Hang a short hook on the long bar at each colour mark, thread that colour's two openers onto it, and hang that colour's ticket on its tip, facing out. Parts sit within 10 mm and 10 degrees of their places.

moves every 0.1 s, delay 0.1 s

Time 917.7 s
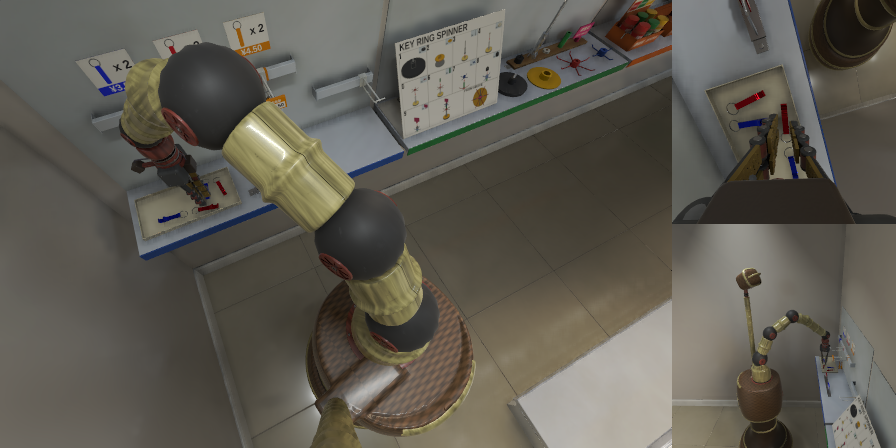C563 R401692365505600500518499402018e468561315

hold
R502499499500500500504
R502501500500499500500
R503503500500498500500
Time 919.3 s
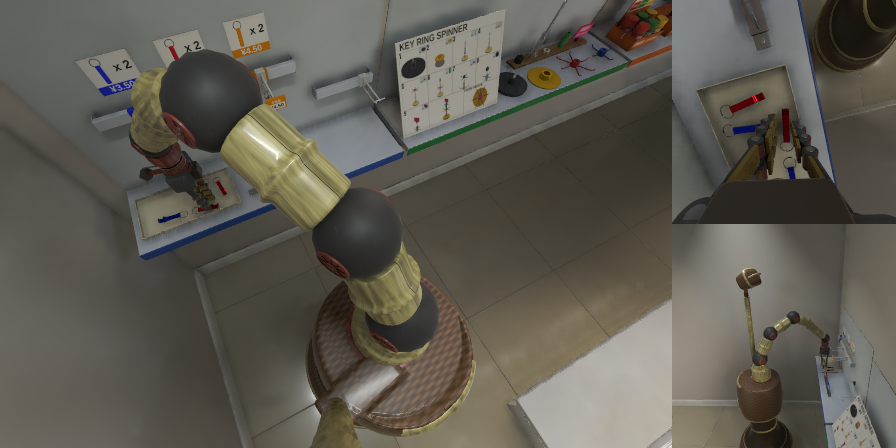C563 R402699365505600501522500403022e466564316

R502504500
R502503500
R501502499
R501501499
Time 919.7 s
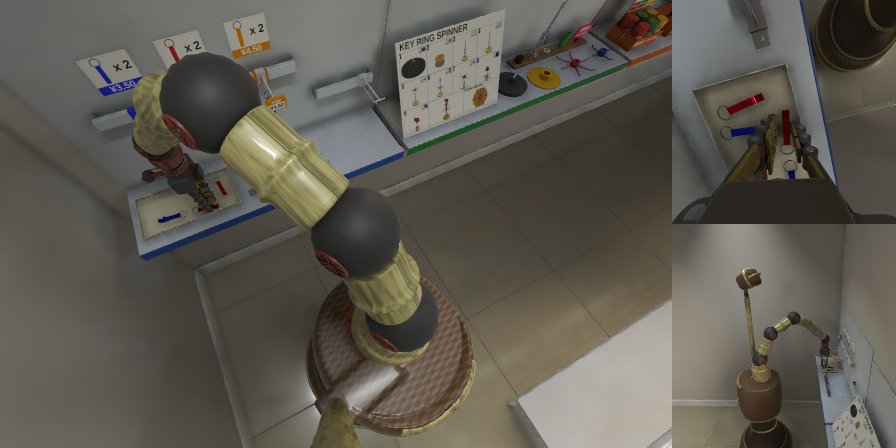C563 R402701366505600501522500403022e465565317

hold
R502500500
R502501500
R502501500
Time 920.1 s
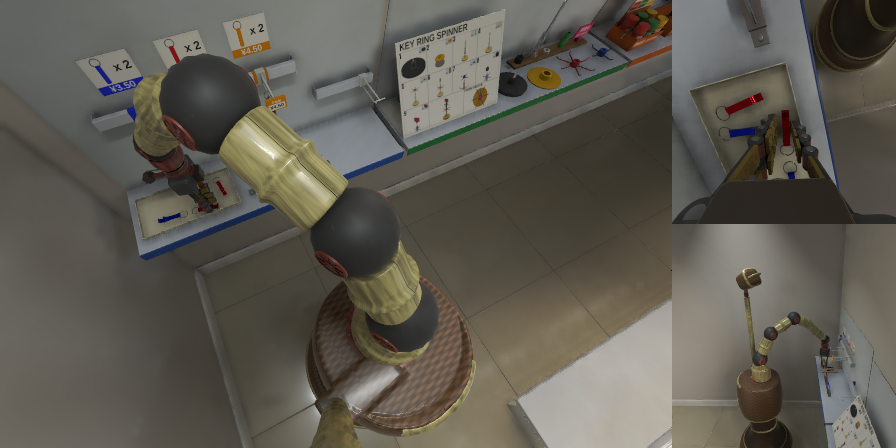C563 R402702365505600501522500403022e465565317

R501501500
R501498500
hold
hold
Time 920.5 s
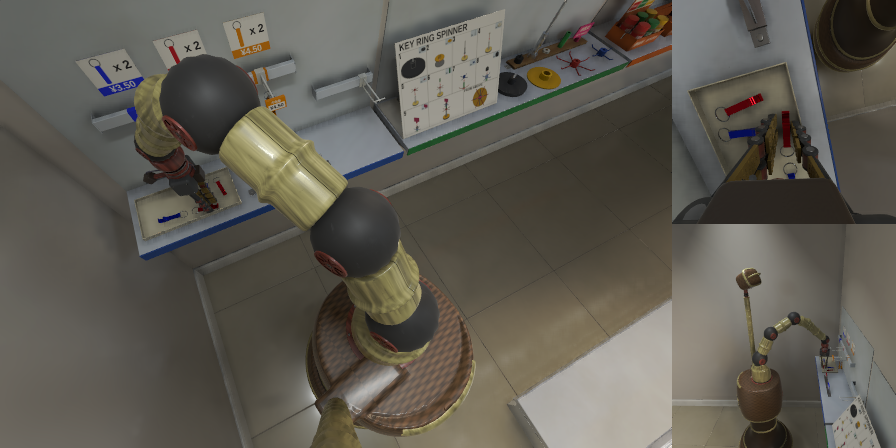C563 R402702366505600501522500403022e465565317

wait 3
R501498500500499500478
hold
hold
R502499499
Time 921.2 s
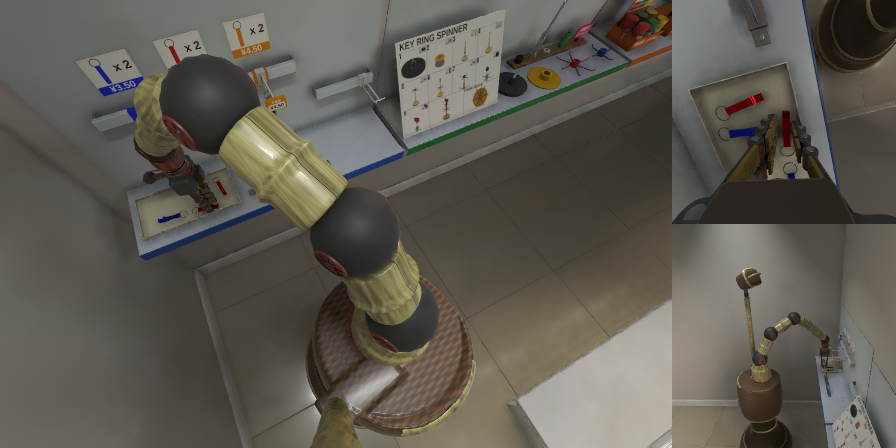C563 R402702366505600501523500403022e465566317

hold
hold
R501498500
hold
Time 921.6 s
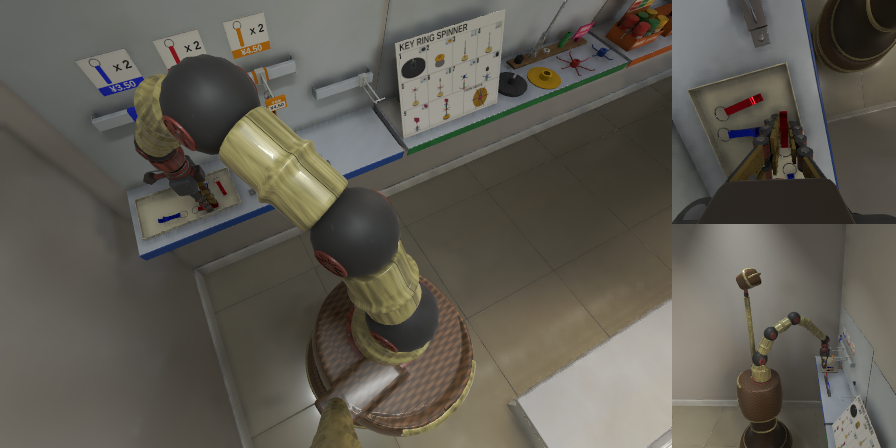C563 R402703365505600501523500403012e465565317

hold
hold
hold
R501497499
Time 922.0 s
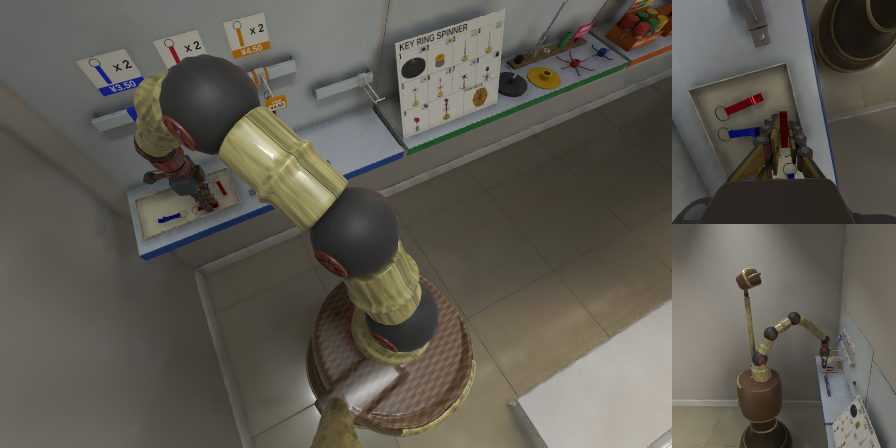C563 R402703365505600501523500403011e465565317

hold
hold
hold
R501491500
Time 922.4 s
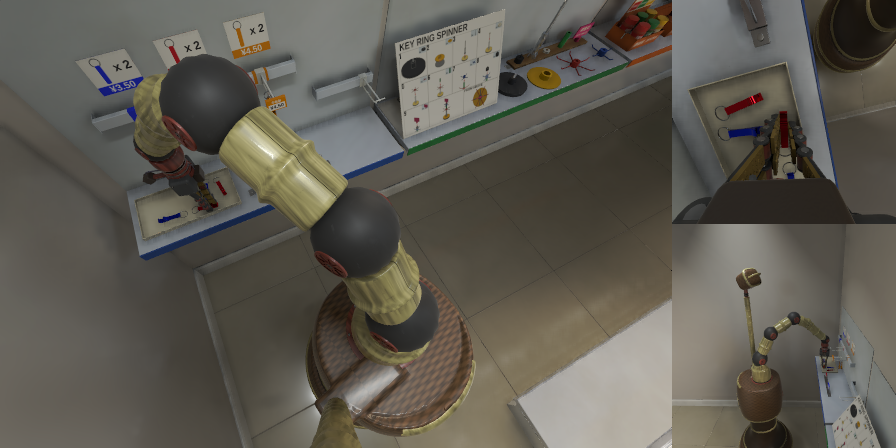C563 R402702365505600501523500403011e465565317

R501482500
R504475501503497505500
R508474503506493511500
R514472506512489518500
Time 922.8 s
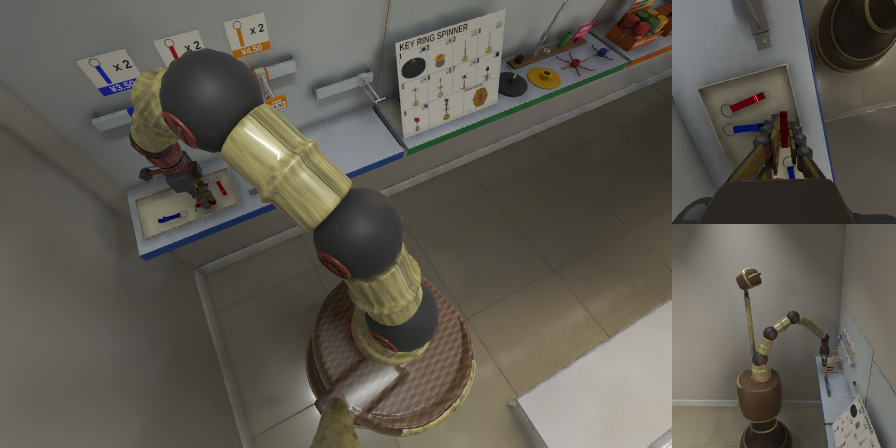C563 R403696365501600504526504403011e472558313

R518471510517485523500
R521470511523483524500
R522469512527483522500
R522468512531484518500
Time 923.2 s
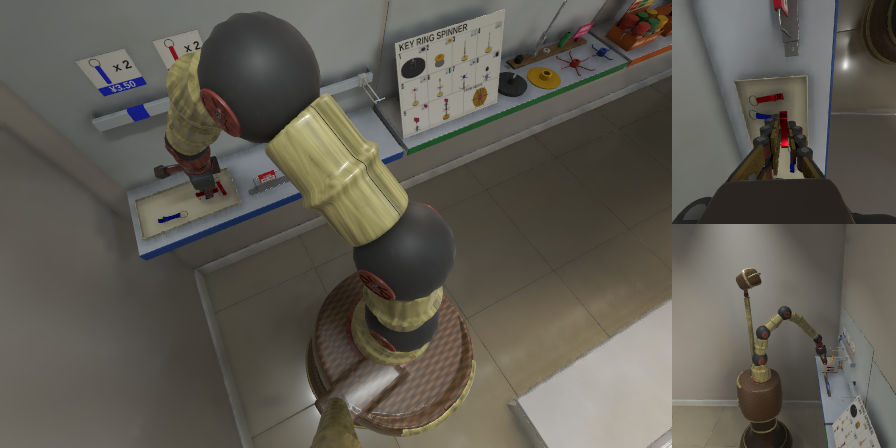C563 R409685370467591526539538416011e491546303

R523468513533486516500
R524466512535487513500
R526465512537491509500
R528461512540496505500
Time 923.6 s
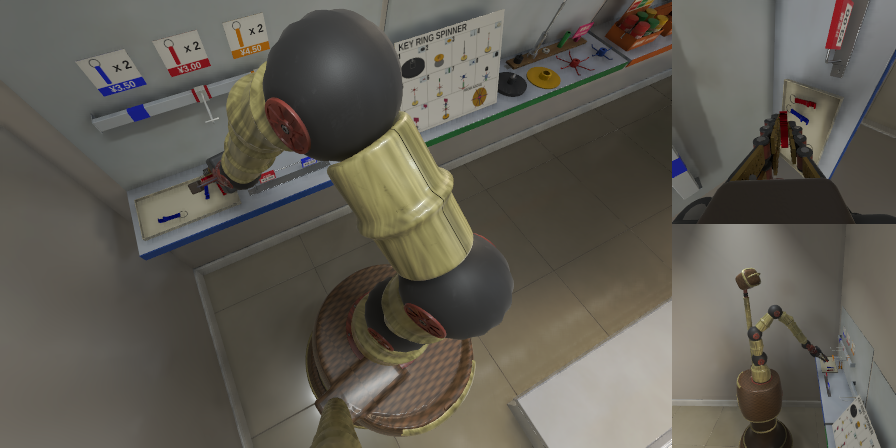C563 R419670375441558557540582458011e504544295

R530459512540501501500
R530459512538506499500
R530460511535510498500
R527466508529512498500
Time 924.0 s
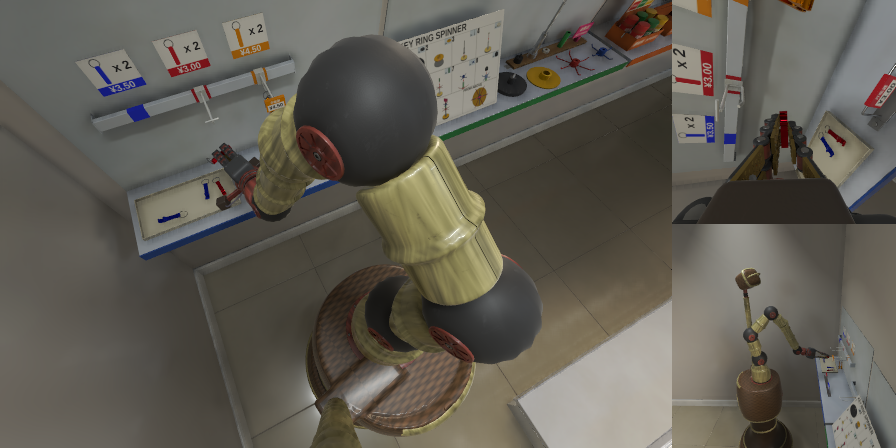C563 R429656379443526578539592498011e505546292

R522472506523511499500
R515480504515509500500
R510487503509506500500
R505494501504503500500
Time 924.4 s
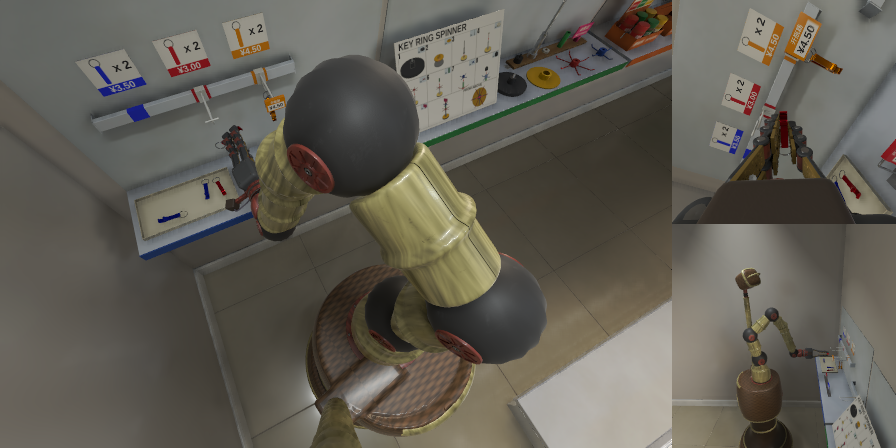C563 R437645381456502590543588519011e503549292

R502498500
hold
R500498500500500501500
R501498500
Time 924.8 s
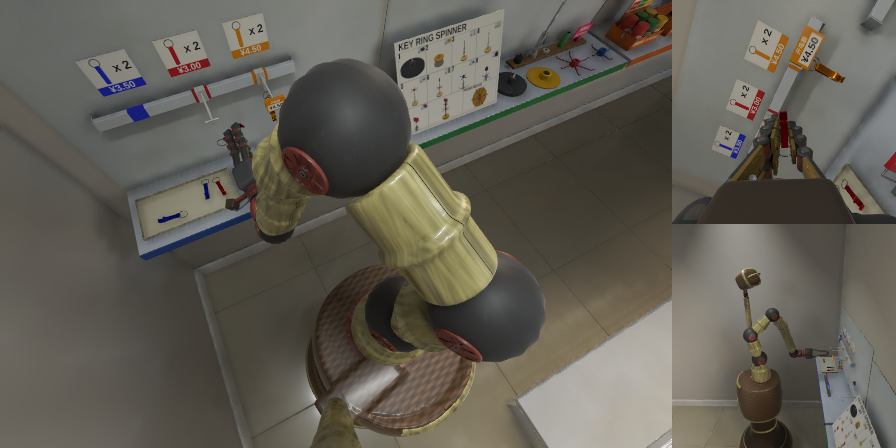C563 R438645381457500590543588520011e502550292

hold
R502498500499500501500
R502496501497500506500
R502494503494500513500
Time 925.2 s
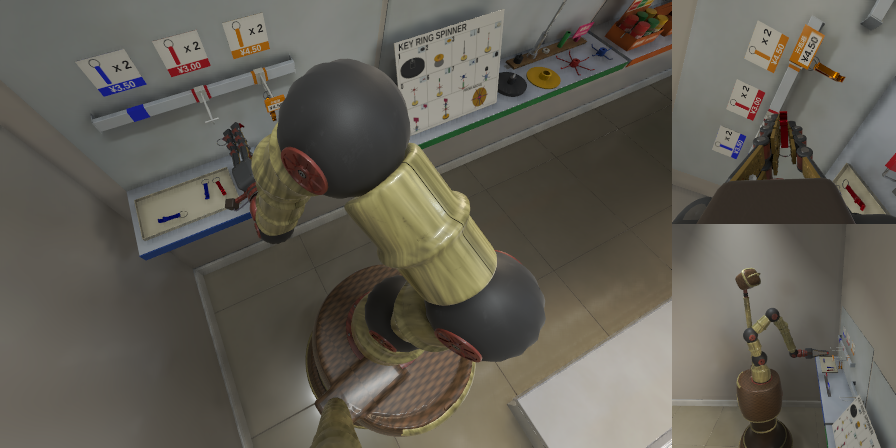C563 R438645381457500590541589519011e503549292

R500492508493500516500
R498490513493500516500
R494492518495500510500
R493495520
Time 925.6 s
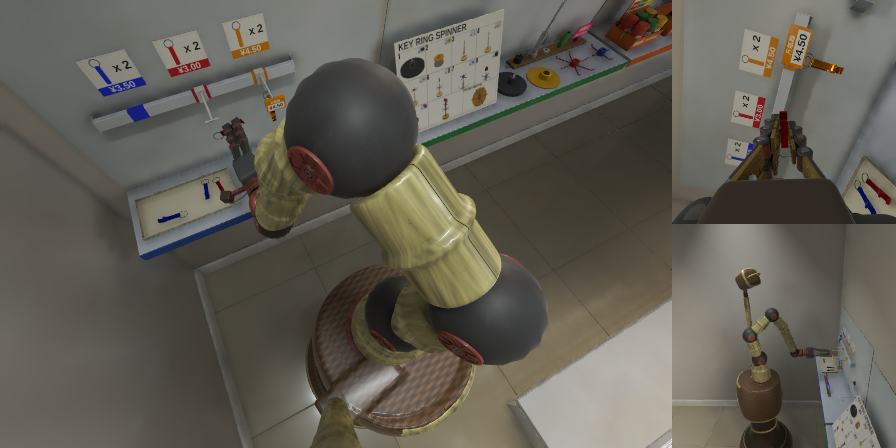C563 R437642385457500590522597511011e504549293

R492499519499500503500
R493501517497500506500
R495507514493501514500
R497510512489501524500
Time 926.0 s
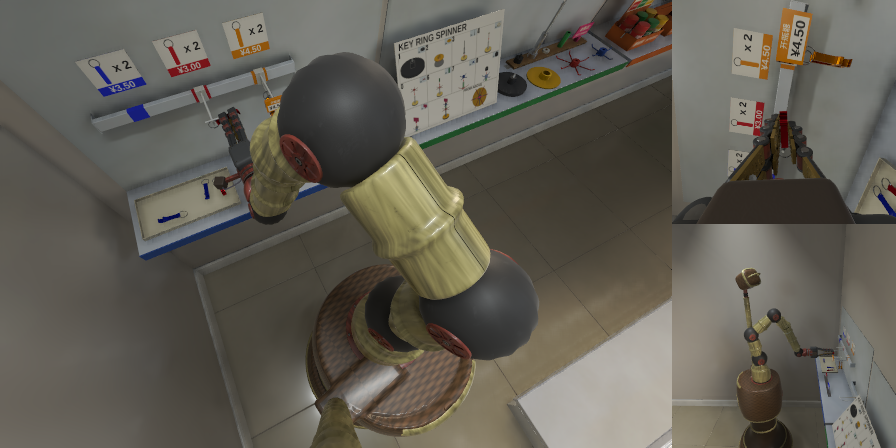C563 R433643393457500590515599507011e501551297

R496514509485501532500
R494514508482501537500
R492514506481501539500
R491513504480501540500
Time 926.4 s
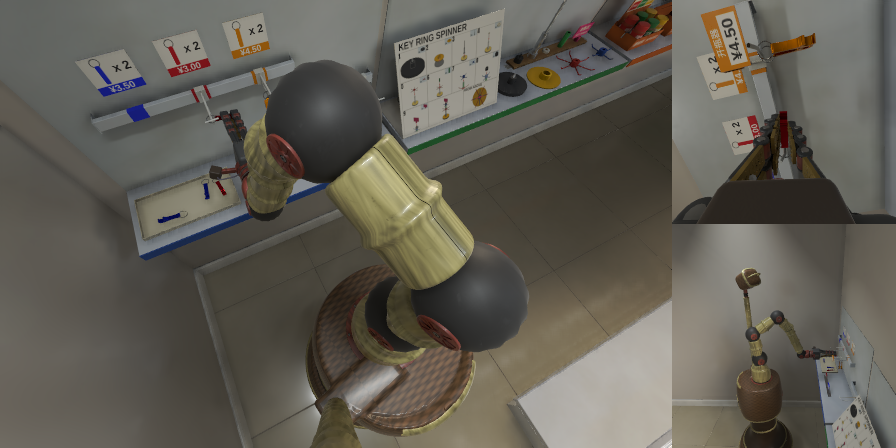C563 R431649397458500591470594486011e496557301

R490511502480501540500
R488510501480501539500
R487509500480501539500
R486507499480500538500
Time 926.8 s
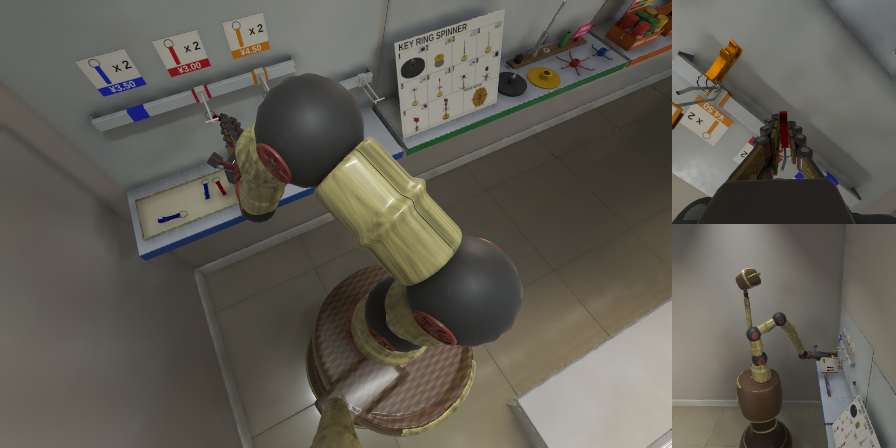C563 R426654398459503591426557465011e493561302

R487505498482500535500
R490505498485500529500
R493504498490500521500
R496503498494500513500
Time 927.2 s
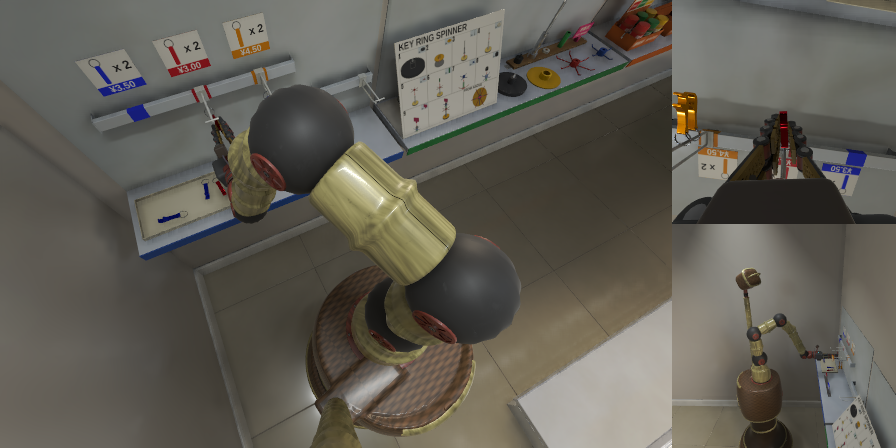C563 R420657398458505590410509457011e491564301

R499501499497500506500
hold
hold
hold
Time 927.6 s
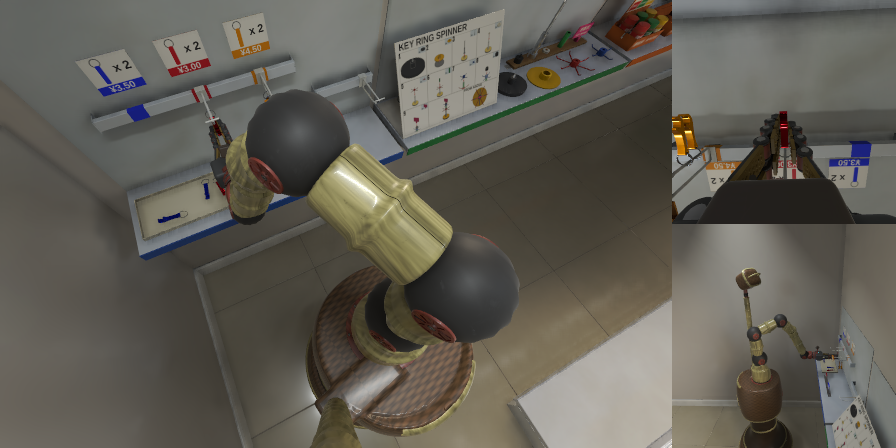C563 R419658397457505590410500457011e491564302

hold
R501499499
R501500499
R501501500
R501502500
R502498500
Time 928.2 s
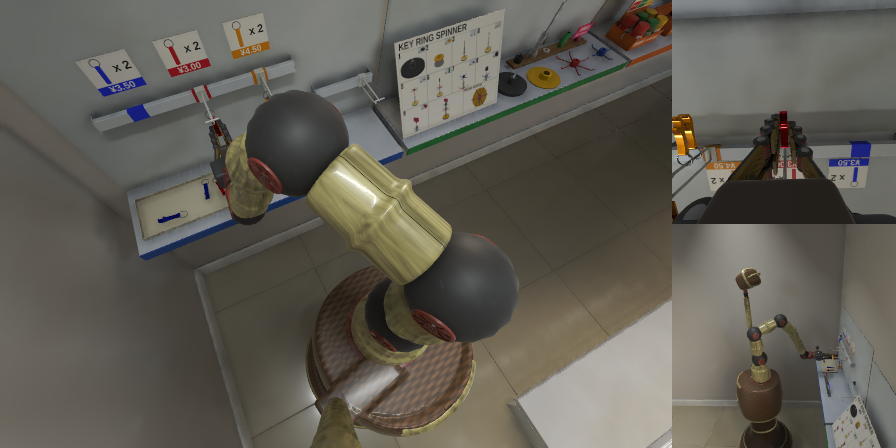C563 R419658398457505590410500457011e490565302

R502498499
hold
hold
hold
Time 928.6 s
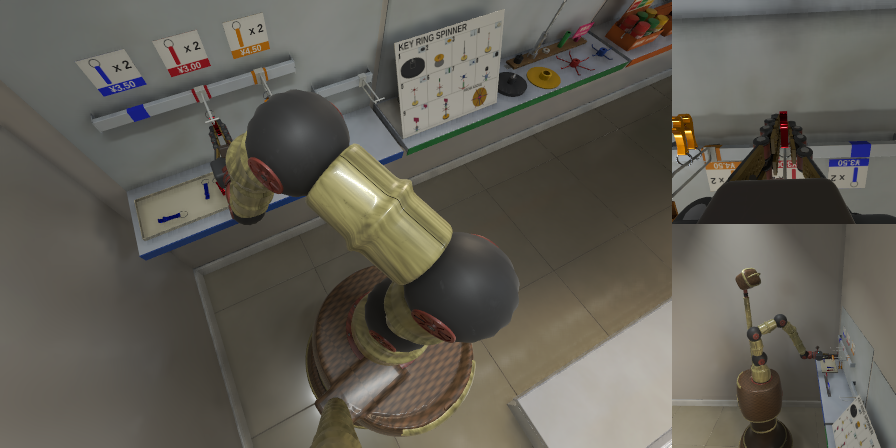C563 R419658397457505590410500457011e491564302

hold
R501498500500500500511
hold
hold
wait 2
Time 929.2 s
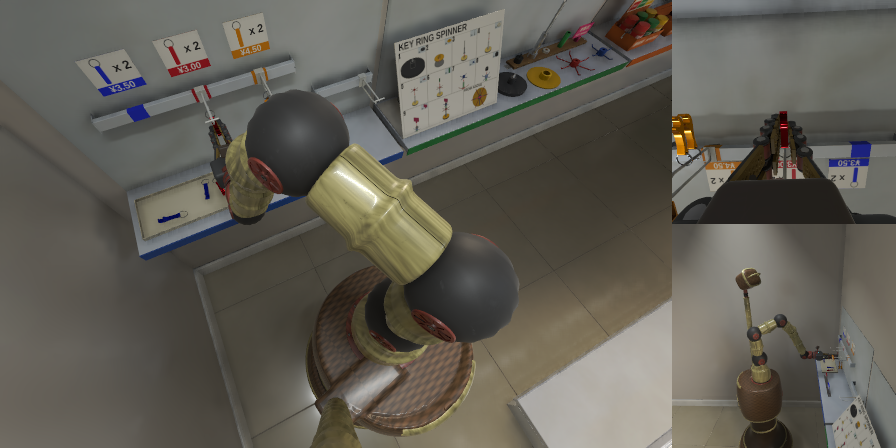C563 R419658397457505590410500457011e491564302

hold
R502498500
hold
R504498495
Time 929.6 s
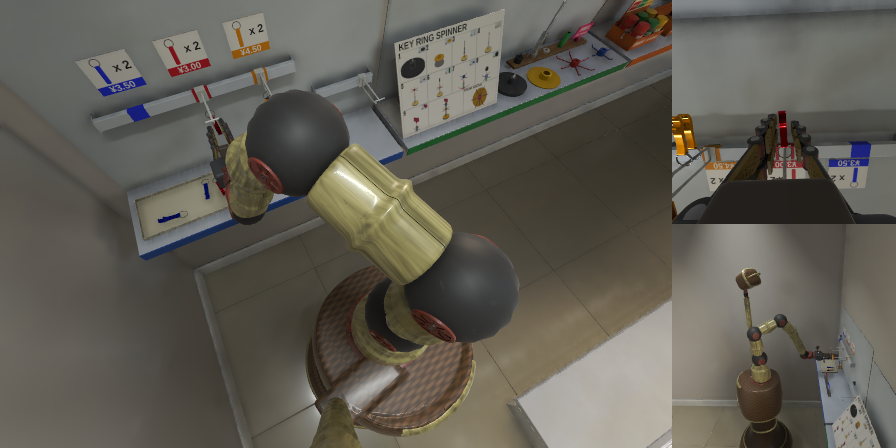C563 R419658397457505590410500457022e491564302

R507498488
R509500482500499497500
R509502480501497492500
R504506483503493482500
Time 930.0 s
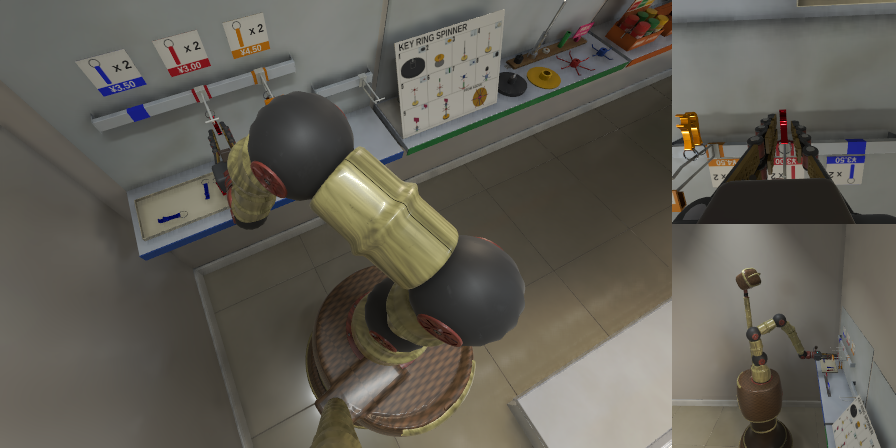C563 R421658392457506590410503456022e493562298

R498512488505488469500
R494517493506483461500
R492518495507480458500
R492519494507478458500
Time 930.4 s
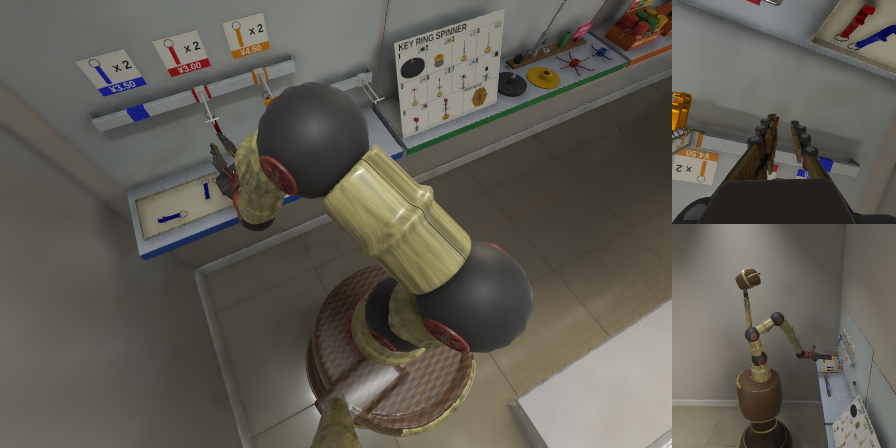C563 R420664388447522582430543443022e497557299

R492518493507476459500
R492519492507474460500
R492518493507472461500
R492518494507472461500
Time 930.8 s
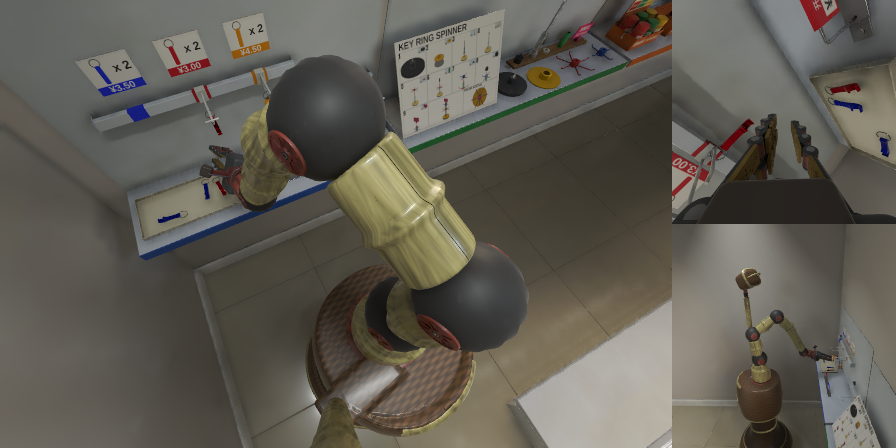C563 R416673385441547566487575435022e499552300

R492515495506471462500
R493514493505472465500
R495511494504473469500
R496510495503475472500
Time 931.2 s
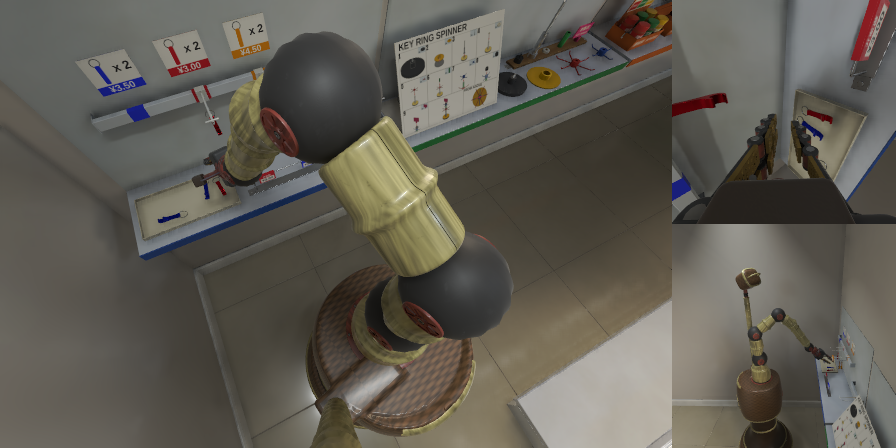C563 R412680382450573547556568452022e496550303

R496508496502475474500
R495508495500474476500
R495508494499472476500
R495509495498469475500
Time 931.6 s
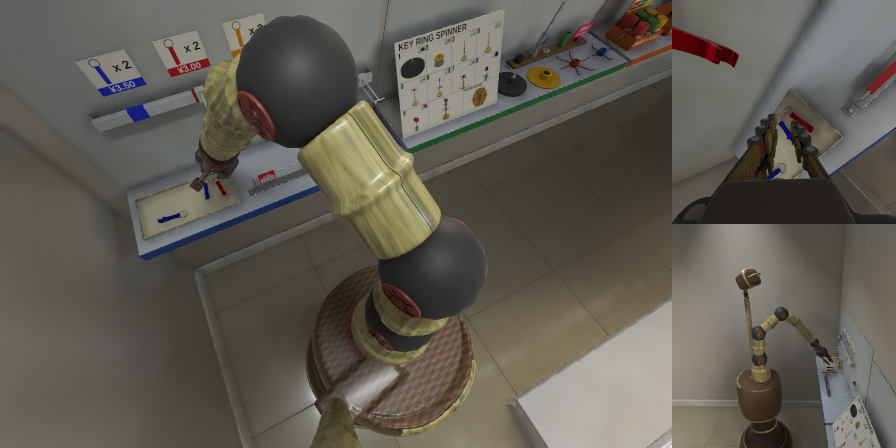C563 R410685381465588532589542480022e489549308

R496508497497465473500
R496508498494462474500
R497508499493462476500
R499508501492466479500
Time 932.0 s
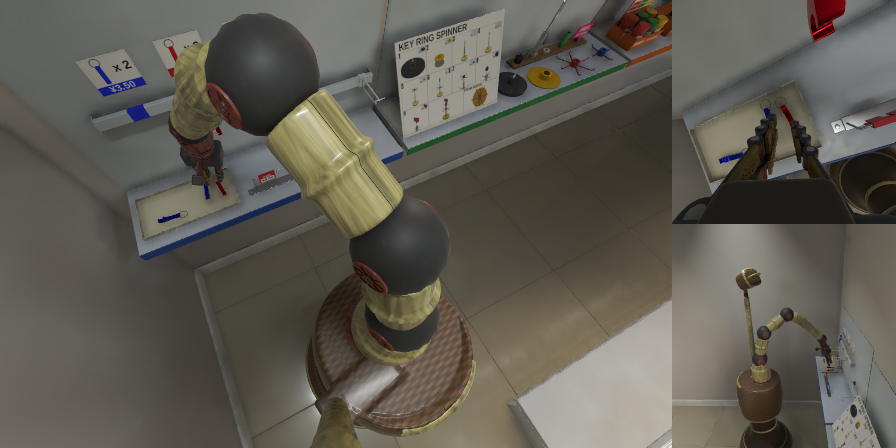C563 R408688380485598515597511522022e479555316

R501506502493472483500
R502504502494480489500
R502502500496488494500
R502499500498495498500
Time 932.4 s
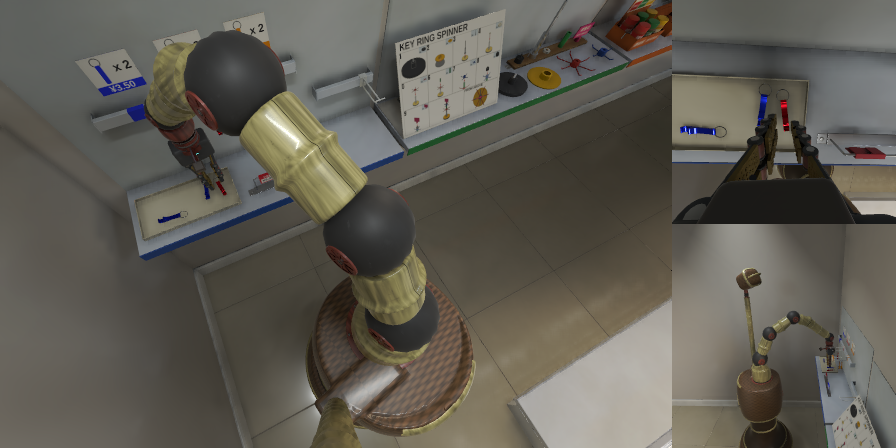C563 R409691380503600503584495555022e472562321

hold
hold
hold
hold
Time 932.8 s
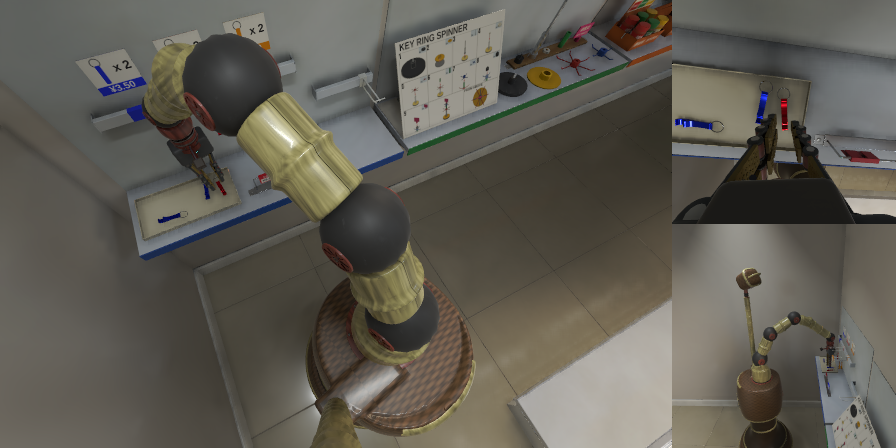C563 R408691380504600503582495557022e472562321

R502505500
R502510501
R502517501
R502518502
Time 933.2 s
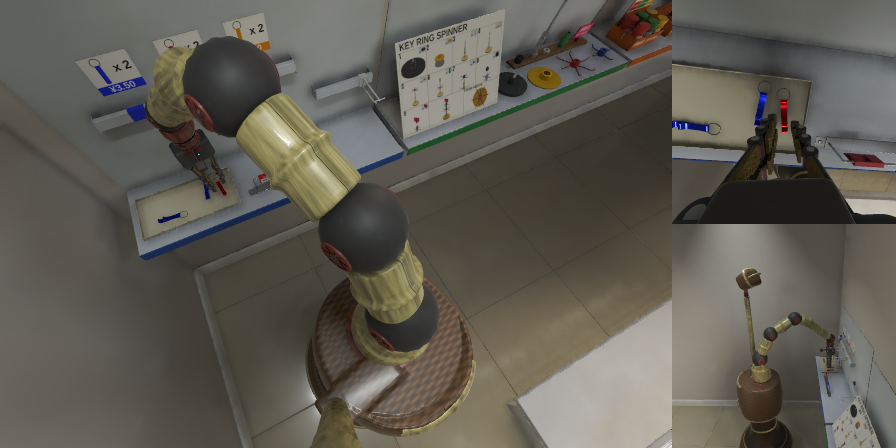C563 R408695381504600503582495557022e470564322

R503517501
R502511500
R502507499
R501505500501500500478
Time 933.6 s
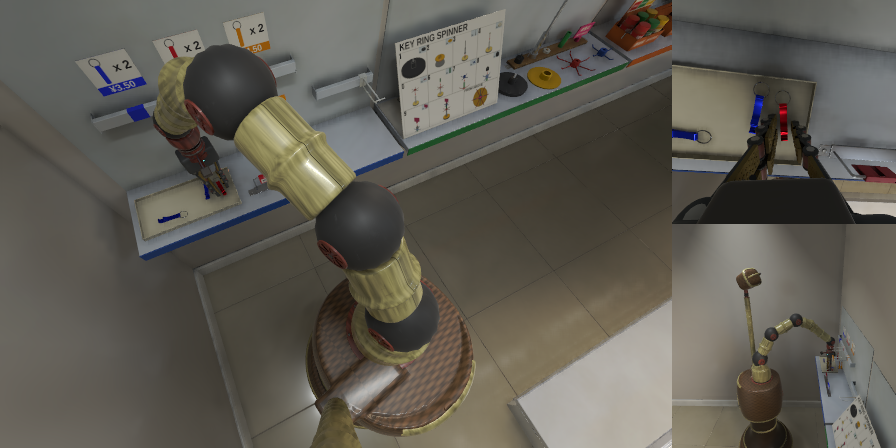C563 R409701381504600503582495557022e469567324

R501503500
R501501500500500500500
hold
hold
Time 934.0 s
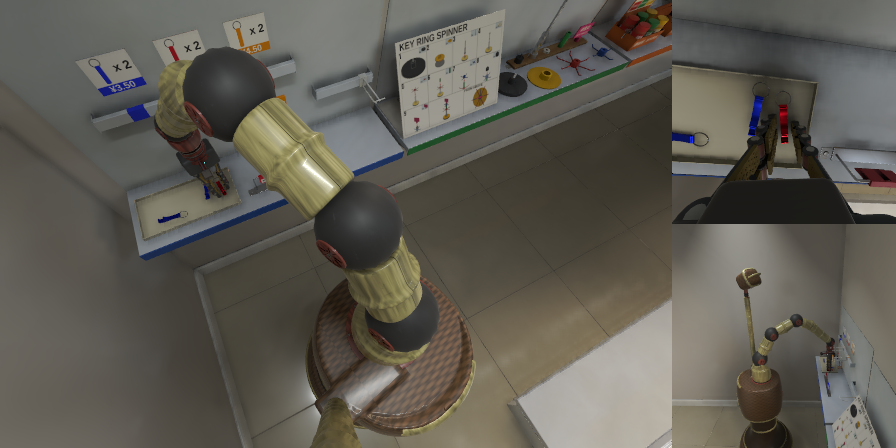C563 R409703381504600503582495557021e469568324

hold
hold
hold
hold
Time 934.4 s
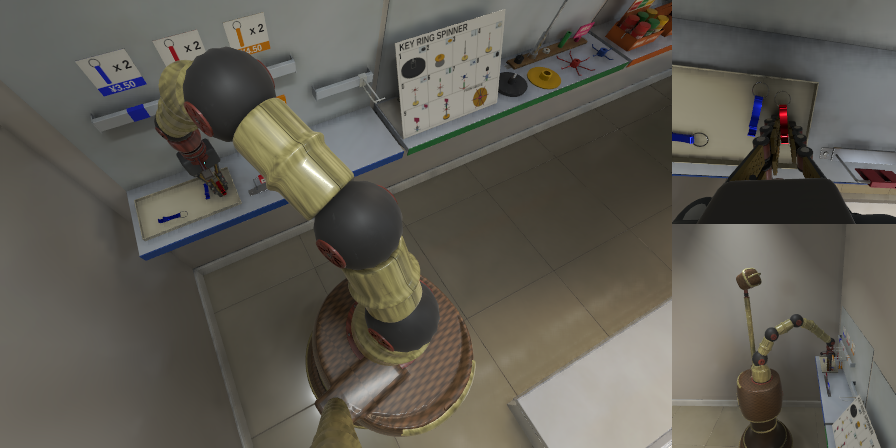C563 R409703381504600503582495556012e469568324

R501490499
R501482499500501501500
R501476498503506505500
R502477497506512511500
